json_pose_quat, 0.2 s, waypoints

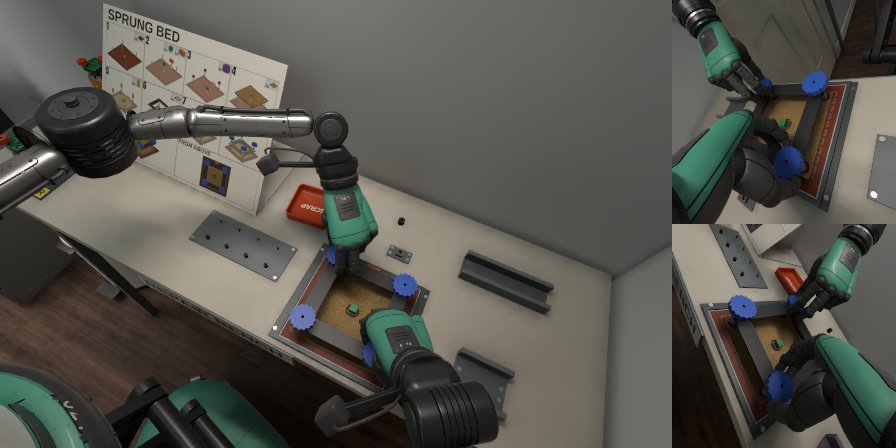R 413 -187 59, 0 -1 -100, 64 77 -1, 35, tips 15 22 124, 24 71 125, 6 72 125, -10 40 58, -22 40 53. L 505 -34 57, 0 0 -100, 50 87 0, 35, tips 15 -21 124, 24 -71 126, 7 -70 125, -10 -40 58, -21 -40 53. Base. Camera 257 -211 603, 45 34 -83, 65 -76 4
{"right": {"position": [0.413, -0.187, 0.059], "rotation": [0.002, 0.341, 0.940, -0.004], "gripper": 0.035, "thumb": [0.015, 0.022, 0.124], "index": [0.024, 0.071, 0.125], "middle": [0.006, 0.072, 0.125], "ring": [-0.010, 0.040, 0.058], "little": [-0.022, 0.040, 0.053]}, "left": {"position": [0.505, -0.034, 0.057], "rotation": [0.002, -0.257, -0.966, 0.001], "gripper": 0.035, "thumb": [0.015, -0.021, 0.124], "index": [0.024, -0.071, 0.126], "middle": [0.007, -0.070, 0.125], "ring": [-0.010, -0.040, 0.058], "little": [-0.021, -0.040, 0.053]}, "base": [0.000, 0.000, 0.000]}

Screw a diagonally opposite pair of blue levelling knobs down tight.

{"right": {"rotation": [0.001, 0.446, 0.895, -0.002], "gripper": 0.021, "index": [0.024, 0.070, 0.125], "ring": [-0.010, 0.040, 0.060], "little": [-0.022, 0.039, 0.054]}, "left": {"position": [0.506, -0.033, 0.056], "rotation": [0.002, -0.366, -0.931, 0.001], "gripper": 0.021, "thumb": [0.015, -0.022, 0.124], "ring": [-0.010, -0.040, 0.059], "little": [-0.021, -0.040, 0.054]}}
